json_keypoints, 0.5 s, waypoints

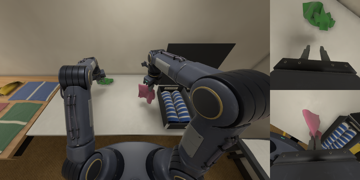R 444 -103 245, 0 0 -100, 66 -75 0, 3. L 631 297 132, 21 0 -98, 37 -93 8, 35. Base. Head 0 49. Camera 51 1 686, 66 0 -75, 0 -100 0
{"right": {"points": [444.7, -102.5, 364.7, 436.6, -94.1, 244.7, 451.9, -111.6, 244.7]}, "left": {"points": [606.3, 296.3, 249.9, 641.2, 271.1, 134.6, 620.7, 322.1, 130.4]}, "base": [0.0, 0.0, 0.000], "head": [0.001, 0.851]}

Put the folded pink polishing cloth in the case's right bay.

{"right": {"points": [448.4, -202.9, 377.5, 451.4, -185.7, 258.3, 454.8, -206.3, 257.3]}, "left": {"points": [606.3, 296.2, 250.0, 641.2, 270.8, 134.6, 620.7, 321.9, 130.4]}, "base": [0.0, -0.1, 0.000], "head": [-0.002, 0.850]}
